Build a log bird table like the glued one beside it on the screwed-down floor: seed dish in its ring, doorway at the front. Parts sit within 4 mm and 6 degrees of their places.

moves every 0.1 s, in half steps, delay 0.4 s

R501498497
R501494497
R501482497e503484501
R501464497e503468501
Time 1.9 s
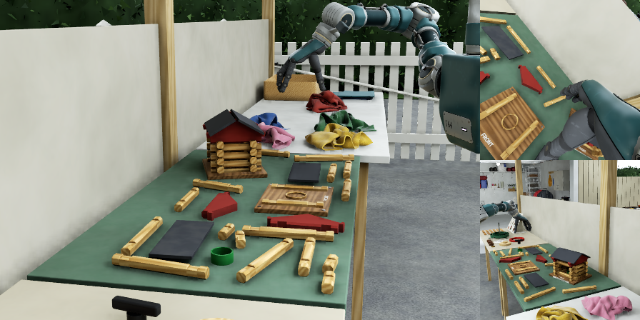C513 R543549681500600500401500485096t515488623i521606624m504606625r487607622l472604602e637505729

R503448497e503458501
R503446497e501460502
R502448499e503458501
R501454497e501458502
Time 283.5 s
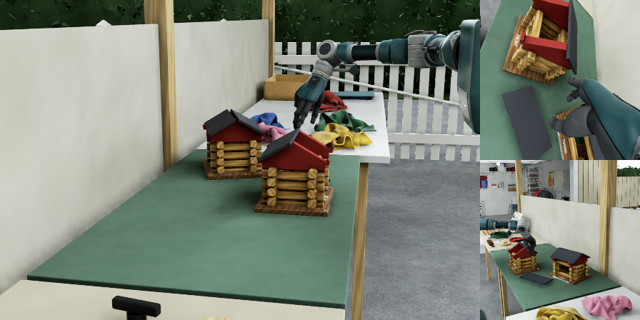C513 R553580728493597524440516421065t519539625i524633608m499605628r490540566l479539560e631524686

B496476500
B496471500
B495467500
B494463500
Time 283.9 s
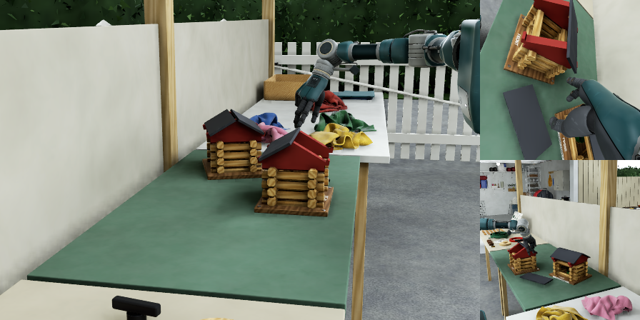C513 R554580731493597524440516421065t519539625i524633608m499605628r490540566l479539560e632524690

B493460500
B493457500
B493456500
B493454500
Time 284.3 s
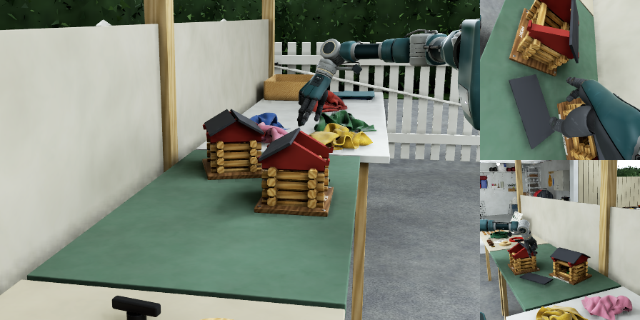C513 R559580743493597524440516421065t519539625i524633608m499605628r490540566l479539560e637524702

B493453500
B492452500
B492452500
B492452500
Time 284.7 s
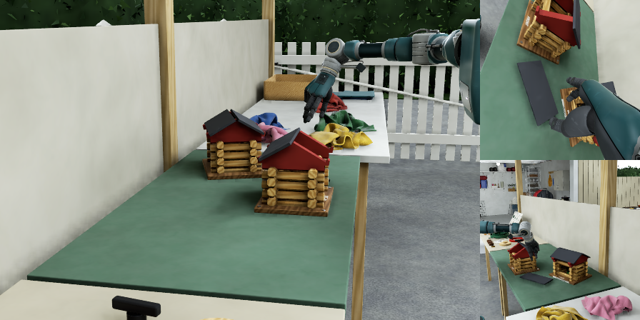C513 R565580760493597524440515421065t519539625i524634608m499605628r490540566l479539560e644524719

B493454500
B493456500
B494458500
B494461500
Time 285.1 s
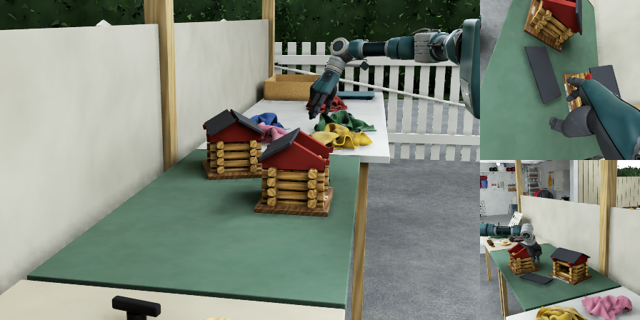C513 R572580778493597524440515421065t519539625i524634608m499605628r490540566l479539560e651524738

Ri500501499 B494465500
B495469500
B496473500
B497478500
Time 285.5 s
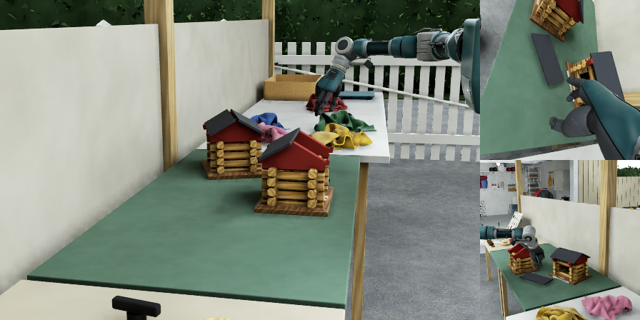C513 R578580795493597524440515421065t519539625i524634608m499605628r490540566l479539560e657524754

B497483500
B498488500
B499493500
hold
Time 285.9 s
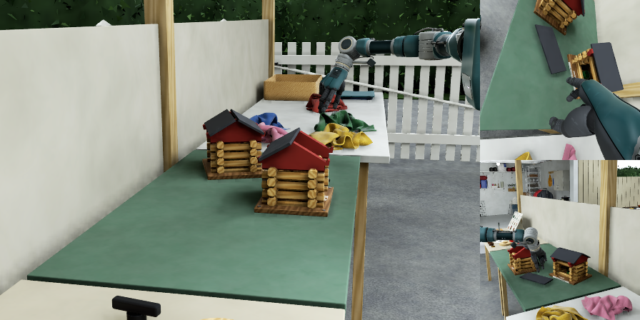C513 R583580807493597524440515421065t519539625i524633608m499605628r490540566l479539560e661524765

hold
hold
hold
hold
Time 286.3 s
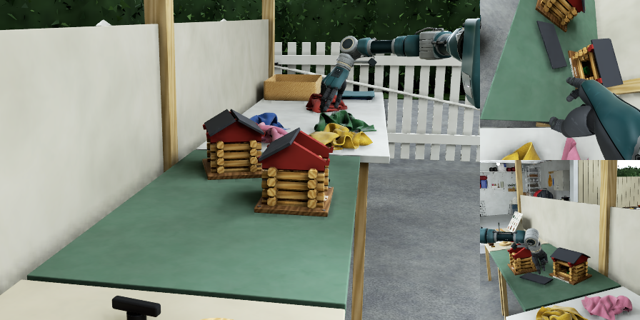C513 R585580811493597524440515421065t519539625i524633608m499605628r490540566l479539560e663524769

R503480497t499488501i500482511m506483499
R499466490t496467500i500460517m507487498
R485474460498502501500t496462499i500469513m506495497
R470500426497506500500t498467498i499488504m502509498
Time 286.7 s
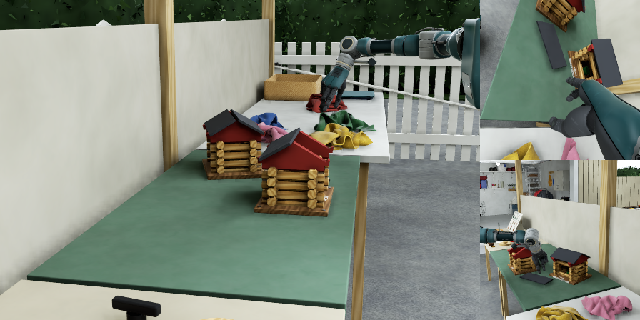C513 R584580811493597524440516421065t519539625i524633608m499605628r490540566l479539560e662524768

R458526400494512500500t500477497i499504500m501514499
R454542392490518501500t500487498
R453552391488520502500i500505499
R453554391488522502500
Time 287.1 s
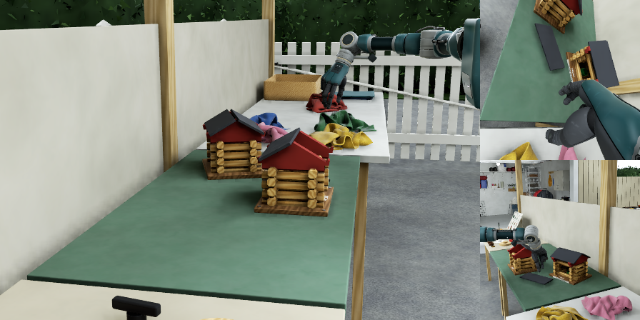C513 R583576806494597523439515422075t515505625i524598625m506594626r490540566l479539560e665523768

R453554391486524502500
R454554392486526502500
R454554392486526502500e470512499
R456556391486524502500
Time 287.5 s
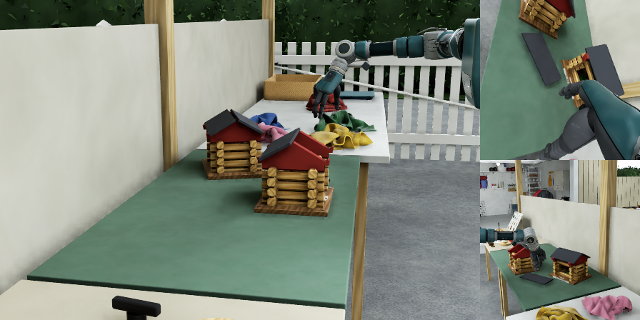C513 R573585785497598518430511429096t515488623i524605624m506606625r490540566l479539560e666525768

R454556392487522500500
R457558395487522500500
R459558401490520501500
R464558410491516502500
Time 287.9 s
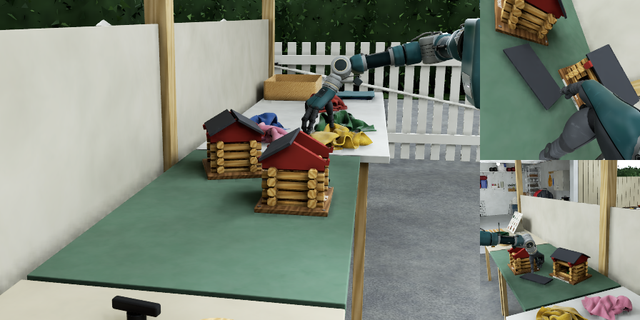C513 R564597763499600509419505442096t515488623i524606624m507606625r490540566l479539560e661527768

R477552436
R489540462
R497522484
hold
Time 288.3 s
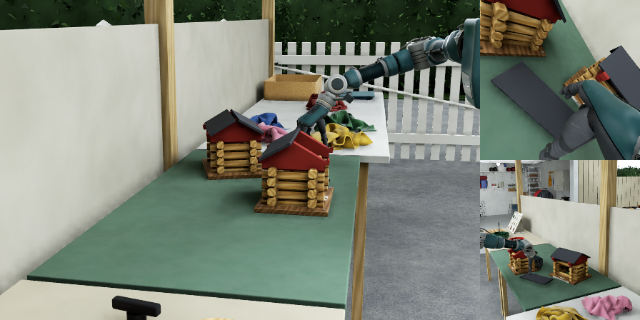C513 R555609743501600502411501455096t515488623i524606624m507606625r490540566l479539560e651533766

hold
hold
hold
R502498499
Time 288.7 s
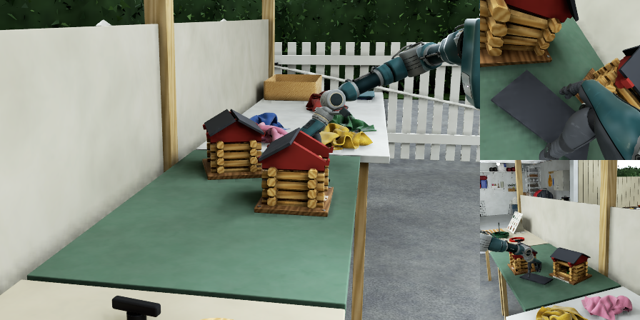C513 R552616736500600500410500457096t515488623i524606624m507606625r490540566l479539560e648536765

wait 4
Rt501505501i498507497m497508499
Ri499506498m498512497
Ri500505498m498512497
Ri501505497m500509497
Rm500506498
Ri500505498m500505499
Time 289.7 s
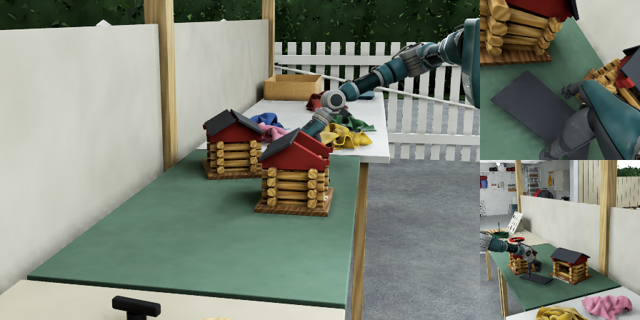C513 R552616736500600500410500457096t515491624i523610622m505611625r490540566l479539560e648536765

Rm500504499
Ri500505497m500503499
Ri501505497m500502500
Ri501507496
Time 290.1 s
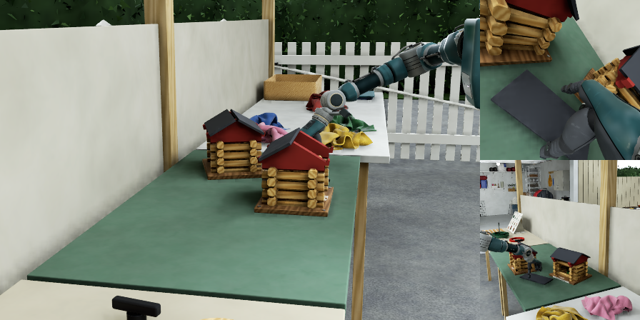C513 R552616736500600500410500457096t516493624i523613621m504623621r490540566l479539560e648536765

Ri501508494
Ri500507495
R503502497i500507495
R502518496500502500500i501507495
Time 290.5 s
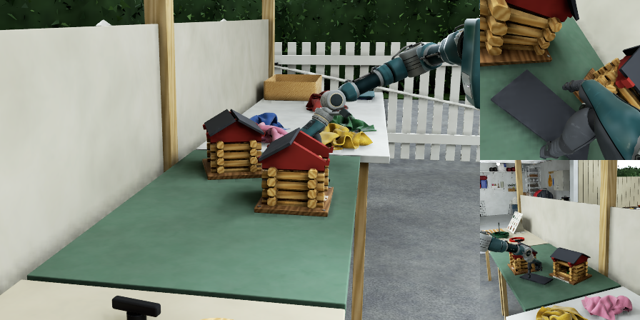C513 R552616736500600500410500457096t516493624i524620617m504627620r490540566l479539560e648536765

R502534493e489506496
R502542493e485510494
R502538496e489516493
R503524497
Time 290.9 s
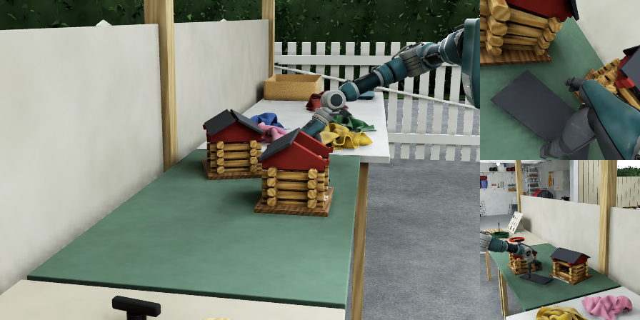C513 R552617736500600500410500457096t516493624i524630611m504627621r490540566l479539560e648537765

hold
R503500497
hold
hold
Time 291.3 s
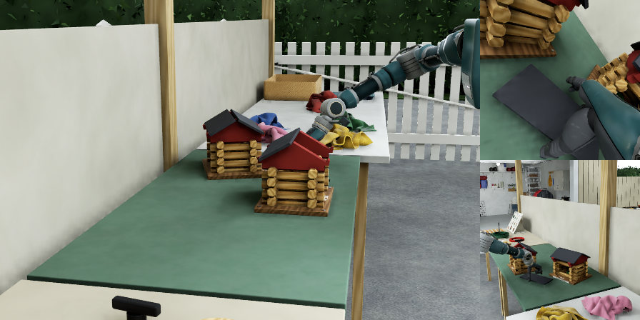C513 R552625735500600500410500457096t516493624i525633608m504627621r490540566l479539560e645539764

hold
Rt503517501m500488505
Rt504528502m499488505
Rt502524502m499488504
Rt501518501m498487503
Rt500521499m497487503
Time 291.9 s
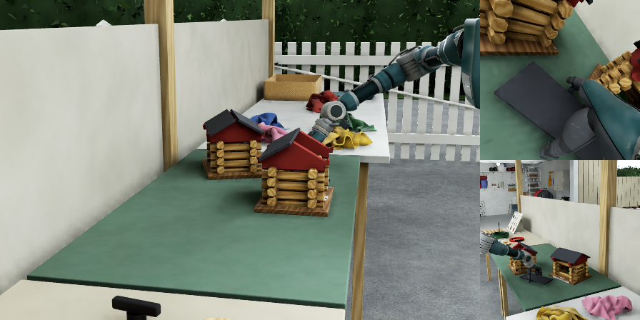C513 R552625735500600500410500457096t516494624i525633608m504626621r490540566l479539560e645539764

Rt500523498
Rt499524498m499487504
Rt499524497
Rt498525496
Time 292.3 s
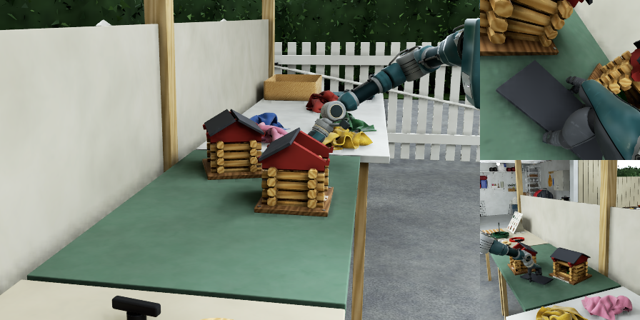C513 R552625735500600500410500457096t519512627i525633608m502619624r490540566l479539560e645539764

Rt497526496
hold
hold
hold
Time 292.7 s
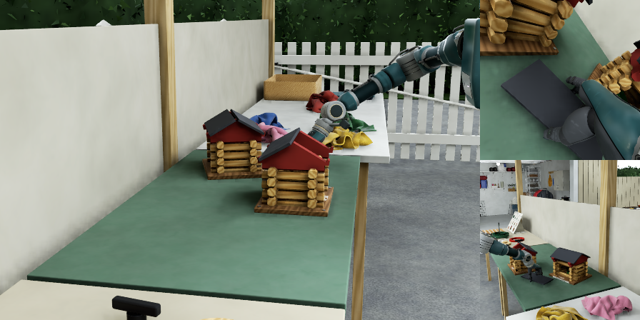C513 R552625735500600500410500457095t520517627i525633608m498623623r490540566l479539560e645539764

hold
hold
hold
hold
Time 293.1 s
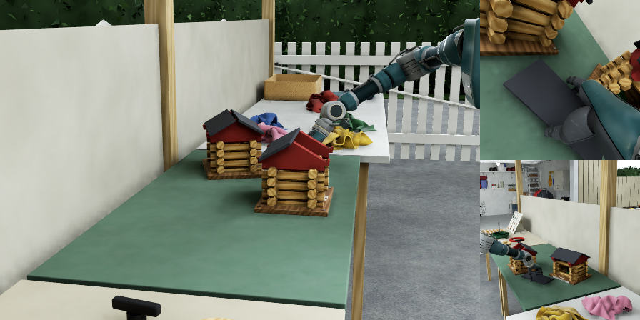C513 R552625735500600500410500457094t519521627i525633608m497626621r490540566l479539560e645539764

R502482496
R502464496
R500448497
R502448496
R502464496
R500484497
hold
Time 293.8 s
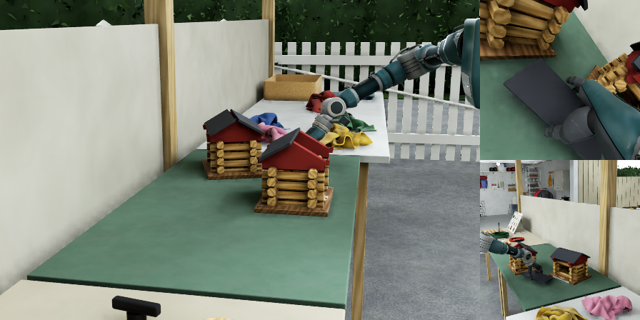C513 R553620735500600500409500457094t519521627i525633608m497626621r490540566l479539560e647537765

hold
R502480496
R502458496
R502426496500504506500
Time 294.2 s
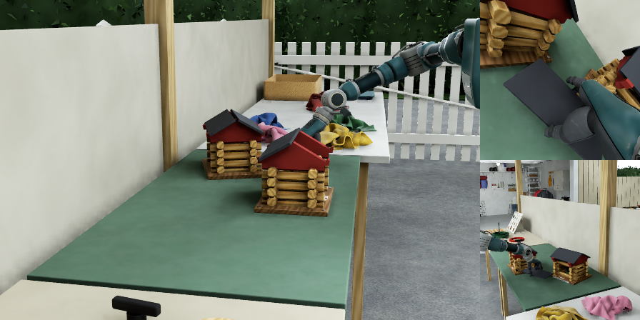C513 R552615735500600500409500457094t519521627i525633608m497626621r490540566l479539560e648536765

R502402496499510511500
R503380495498516520500
R507372489499522527500
R509378464500526531500
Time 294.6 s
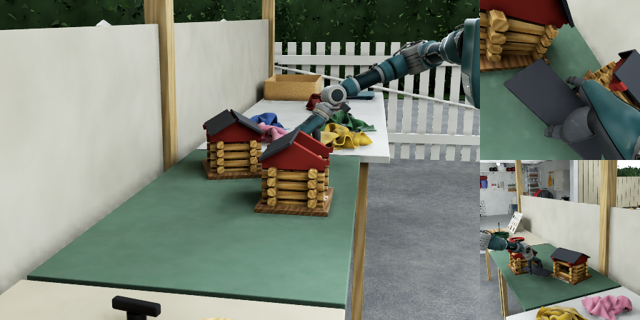C513 R552608735499600500409499458094t519521627i525633608m497626621r490540566l479539560e650533766

R512396433499528533500
R511430404499526533500
R511460392499526530500e483512499
R509480380500524528500e451530494
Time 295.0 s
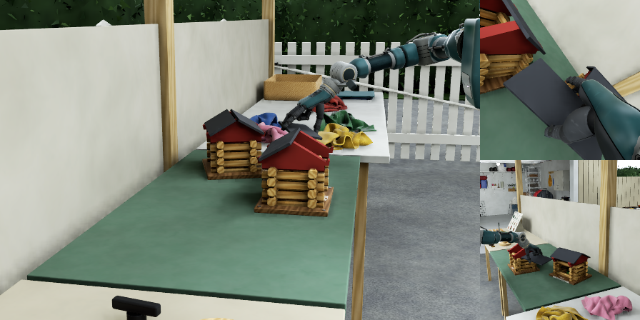C513 R553584733482598501406483472094t519521627i525633608m497626621r490540566l479539560e661527768

R510490372500524528500e422552485
R512500365499520524500e397570471
R511502363499512517500e385574456
R509506365e379572440
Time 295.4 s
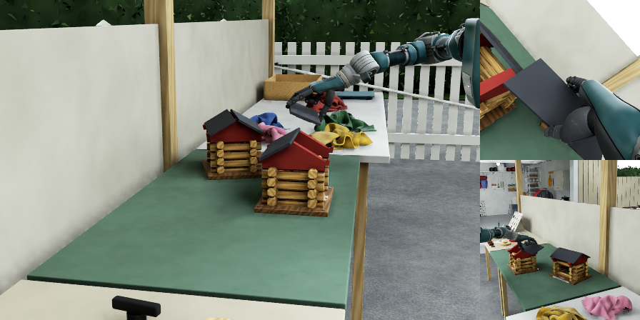C513 R554573713461592506408462490094t519521627i525633608m497626621r490540566l479539560e658529768

R509510365501502502500e379572424
R507520374e392566415
R506536388e415560417
R502544425e453546440
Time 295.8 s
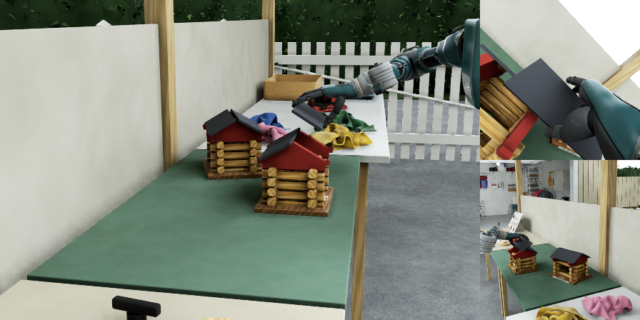C513 R556573687451587509413451499094t519521627i525633608m497626621r490540566l479539560e635544759

R500548466e488532473
R499536496e507516496
R501518502
hold
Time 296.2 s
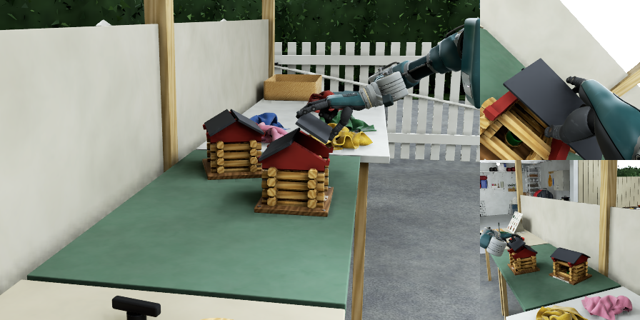C513 R557579665451587510413451499094t519521627i525633608m497626621r490540566l479539560e617556743

hold
hold
hold
R500500497503500503500
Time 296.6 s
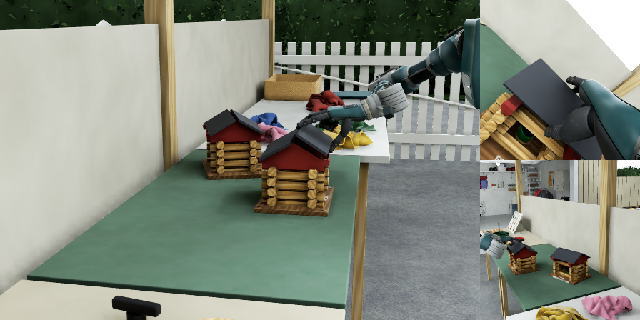C513 R557584664451587510413451500094t519521627i525633608m497626621r490540566l479539560e618558742

R498504494502500506500
R498508491502500506500
R499510493504500505500
R500512497
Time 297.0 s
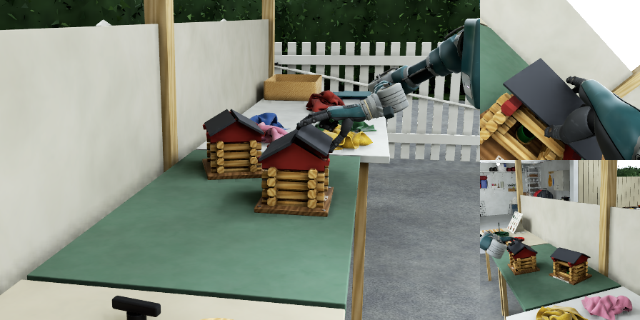C513 R556584664450586510413450499094t519521627i525633608m497626621r490540566l479539560e618559742

R502512499
R502510499
R500510497
R500508497
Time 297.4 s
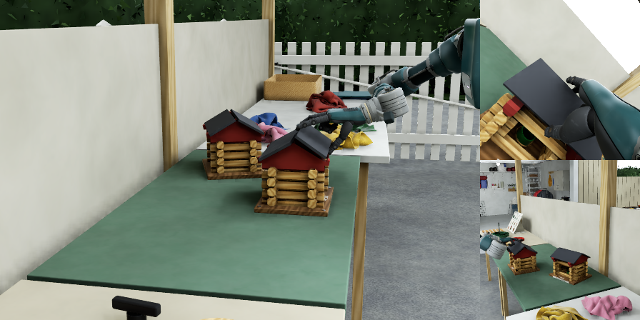C513 R556586663448584512415448498094t519521627i525633608m497626621r490540566l479539560e618560741

hold
hold
Rt499515498m502486506
Rt500489498m500500501
